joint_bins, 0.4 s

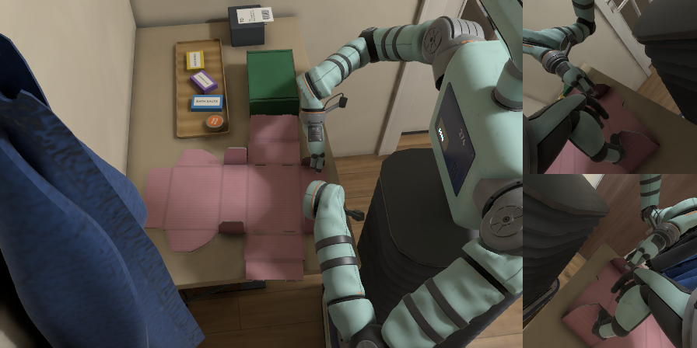R joints 22 52 -30 127 103 -87 -9, 319 -147 916, -1 1 -100, 2 100 1, 20, tips 14 17 91, 14 63 91, 5 36 63. L joints 49 36 -59 119 86 -76 11, 321 -12 918, 0 0 -100, 1 100 0, 18, tips 13 -19 90, 14 -63 91, 5 -37 62. Torso joints 297. Base. Camera 457 596 1881, 0 -59 -80, -100 1 -1

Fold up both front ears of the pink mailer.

98 107 150 111 145 150 73 69 128 127 128 128 128 128 128 128 128 94 125 144 120 125 174 70 73 128 129 128 128 128 128 128 128 128 129 128 128 128
